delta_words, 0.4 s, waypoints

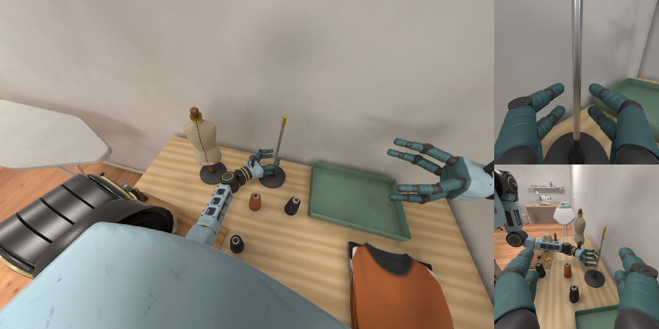R 339 306 207, -89 22 40, 41 -3 91, 112, tips 19 -66 131, 19 66 131, -19 66 131, -19 -66 131. L 114 566 439, 83 0 56, 56 1 -83, 32, tips 19 24 131, 19 -24 131, -19 -25 131, -19 25 131. Base. Head 29 54. Camera 730, 0 81 58, 100 0 0

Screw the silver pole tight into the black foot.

R left 1 near 1 tipaway 0 L left 44 up 66 near 24 tipnear 5 cw 3 tipleft 8 close 5t500498500i500502500m500502500r500498500 B500500500 E500500
